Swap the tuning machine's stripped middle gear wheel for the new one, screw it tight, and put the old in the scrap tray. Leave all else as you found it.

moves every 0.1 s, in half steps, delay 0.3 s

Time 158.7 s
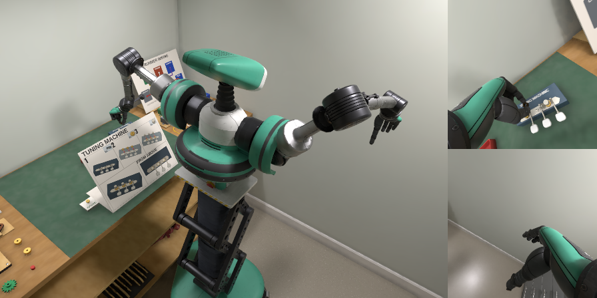C539 R660668490499600500559501581096t515488623i521606624m504606625r487607622l472604602e588597416 L369751612494600503584506445002t517464625i515439626m507455563r490457556l478458551e412635553

L471518487
L487524494500496500500t499487495
L496528498
L499524498
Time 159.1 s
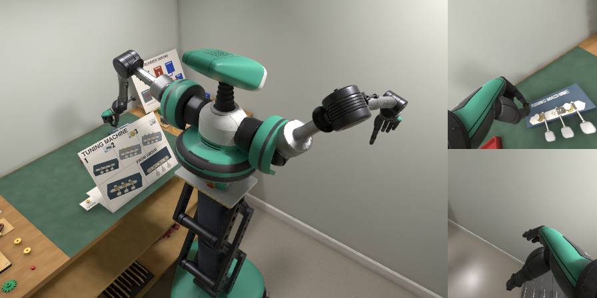C539 R660668490499600500559501581096t515488623i521606624m504606625r487607622l472604602e588597416 L359753607494600503589507455002t517464624i515439626m507455563r490457556l478458551e411638554

L500514500
hold
L500500500
hold
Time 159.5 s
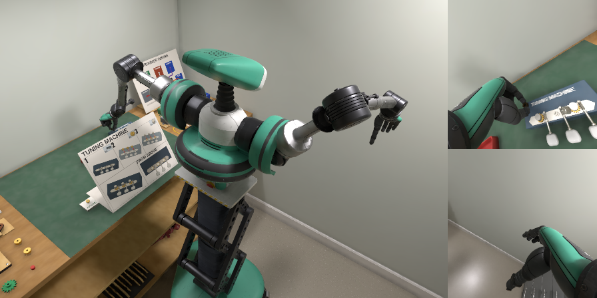C539 R660668490499600500559501581096t515488623i521606624m504606625r487607622l472604602e588597416 L358758606494600503589507455002t516464624i515439626m507455563r490457556l478458551e410643554

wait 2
L502504499
L502508499
L502510499
L502508499
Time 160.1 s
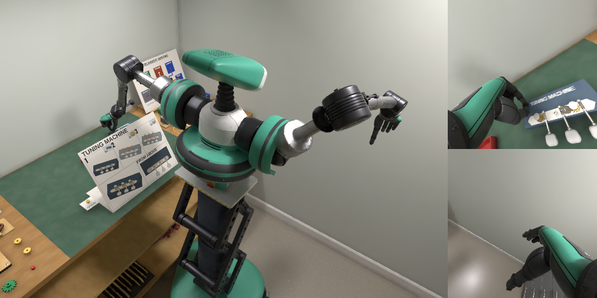C539 R660668490499600500559501581096t515488623i521606624m504606625r487607622l472604602e588597416 L358759606494600503589507455002t516464624i515439626m507455563r490457556l478458551e410643555

hold
hold
Lt500490497i502511496
L501498502t500497499i501504499
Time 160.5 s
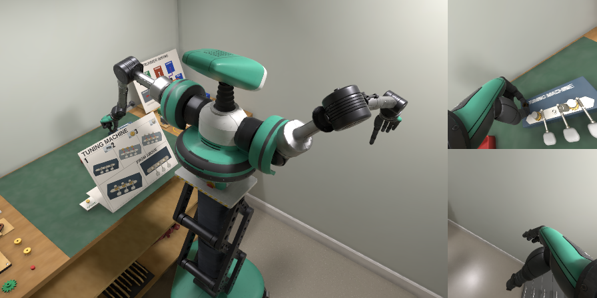C539 R660668490499600500559501581096t515488623i521606624m504606625r487607622l472604602e588597416 L358760606494600503589507455002t516464624i515439626m507455563r490457556l478458551e410644555

Lt500501500i500499500
Lt500501500
Lt500501500i499498500
Lt500502500i499498500
Lt500506500i500495500m500500502r500501501l500501501
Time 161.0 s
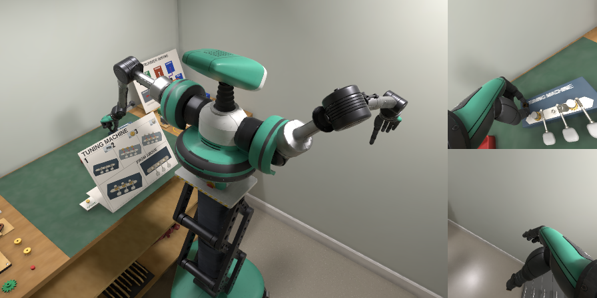C539 R660668490499600500559501581096t515488623i521606624m504606625r487607622l472604602e588597416 L358760606494600503589507455004t516466624i516438626m507455563r490457556l478458551e410644555

Lt500508500i500495500m500499504r500501502
Lm500501506r500502506l501502505
Lt499505500m500501503r500501504l501501504
Lm500502505l501502504
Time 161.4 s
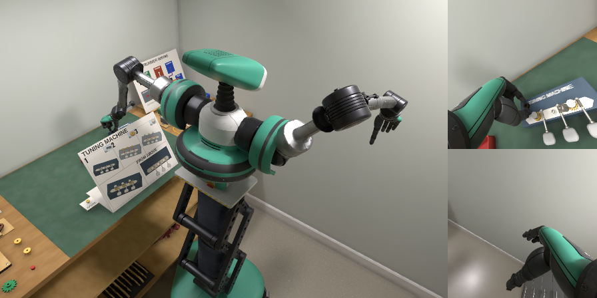C539 R660668490499600500559501581096t515488623i521606624m504606625r487607622l472604602e588597416 L358760606494600503589507455008t516469624i515435626m507455564r490457556l478459551e410644555

Lt499505501m499501505r500500502l501501503
L502498499t499500501i500504500m499500505r500501505l500500504
L502482499t499499500i500506499
L503464501498500501500t500493498i501511497m500500499r500500501l500499500
